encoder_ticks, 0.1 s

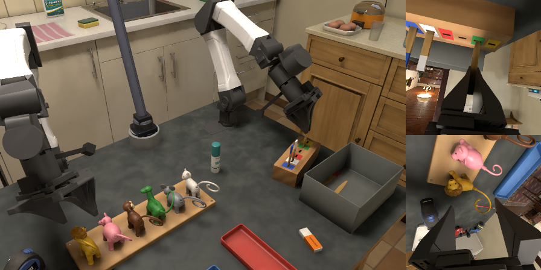R joints -10 -24 127 45 83 37, 324 -299 125, 53 3 -85, 59 71 39, 75. L joints -5 -28 139 21 101 10, 355 348 110, 71 25 -66, -33 94 0, 11. Camera 852 -360 637, -68 47 -56, 57 82 0
1938,1774,3496,2565,2997,2468,75,1996,1733,3629,2288,3196,2161,11

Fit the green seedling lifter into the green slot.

1938,1774,3496,2565,2997,2468,75,1997,1732,3662,2250,3196,2161,1
